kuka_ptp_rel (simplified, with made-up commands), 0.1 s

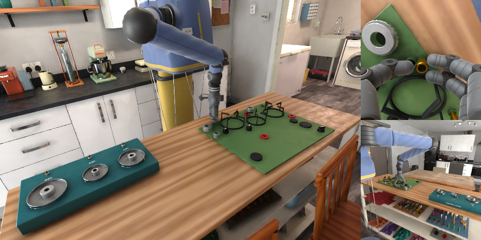R joints 92 35 -119 129 -67 -16 40, 516 -147 32, 0 0 -100, -76 65 0, 20, tips 0 -23 159, 15 19 160, -15 19 160. Torso joints 825. Base. Camera 1282 -838 584, -76 46 -47, 55 83 -7

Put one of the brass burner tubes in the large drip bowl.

GRIP(12.0)
SET_thumb({thumb_x 0.0, thumb_y 1.0, thumb_z 0.0})
SET_index({index_x 0.0, index_y -1.5, index_z 0.0})
SET_middle({middle_x 0.0, middle_y -1.5, middle_z 0.0})
